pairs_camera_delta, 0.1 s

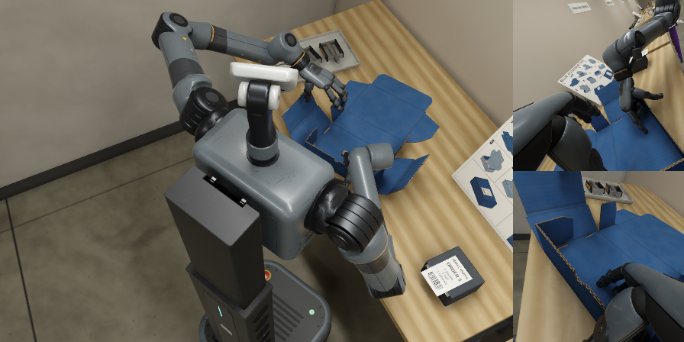R 295 10 1632, -31 65 69, 23 -66 72, 75, tips 17 -18 119, 29 103 124, 6 44 75, -13 40 67. L 214 -218 1592, 28 64 72, -83 -22 52, 96, tips 17 12 122, 29 -104 124, 6 -106 125, -18 -103 122. Base. Camera 2219, -5 -54 -84

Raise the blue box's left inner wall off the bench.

R: position x=-1 y=+16 z=+10 rotation rx=-4.7 ry=-0.5 rz=+0.2 grip=-16 thumb thumb_x=+0 thumb_y=+0 thumb_z=+0 index index_x=-1 index_y=-13 index_z=+3 middle middle_x=+0 middle_y=+0 middle_z=+0 ring ring_x=+0 ring_y=+0 ring_z=+0 | L: position x=+1 y=-1 z=+2 rotation rx=-0.1 ry=-0.1 rz=+0.0 thumb thumb_x=+0 thumb_y=-2 thumb_z=+1 index index_x=+0 index_y=+1 index_z=+0 middle middle_x=+0 middle_y=-2 middle_z=+0 ring ring_x=+0 ring_y=-2 ring_z=-1 | base forward=+0 left=+0 turn_left=+0.0
